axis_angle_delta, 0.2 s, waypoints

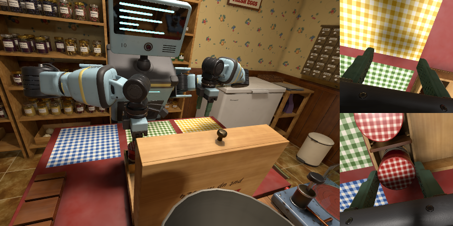R 523 -91 101, 0 0 -100, 100 0 0, 57. L 374 246 143, 0 -1 -100, 100 1 0, 70. Base. Camera 978 -168 468, -83 34 -45, 32 94 11

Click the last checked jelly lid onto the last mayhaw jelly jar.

right position: 0.0 0.0 -0.2; rotation: -0.02 -0.22 0.97 0.4; gripper: 4.7
left position: 0.0 0.0 0.0; rotation: -0.32 0.52 -0.79 0.4
base: 0.0 0.0 0.0
